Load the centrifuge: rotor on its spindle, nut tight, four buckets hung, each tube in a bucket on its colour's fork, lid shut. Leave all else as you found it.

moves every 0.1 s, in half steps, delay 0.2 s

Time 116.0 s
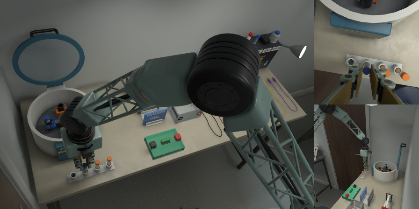C553 R470759365500600499590500543018e545590337

R492402529
R487408548
R480426569
R476440583
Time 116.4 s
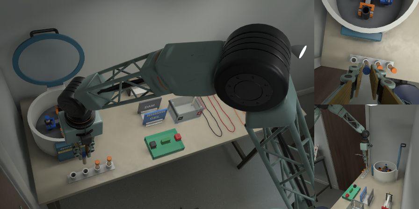C553 R469738368500600500590500543018e555581335

R474456594
R472470601
R472482603
R471490606
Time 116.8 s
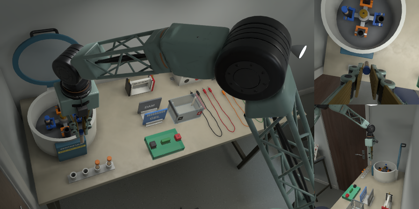C553 R465726386500600499590500543018e557582342

R471498606
R471504606
R474520599
R477538587
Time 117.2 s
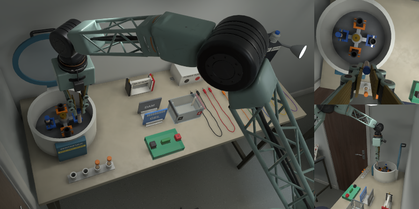C553 R459724407501600498590500543018e552590354

R484552558
R492552529
R497532510
hold
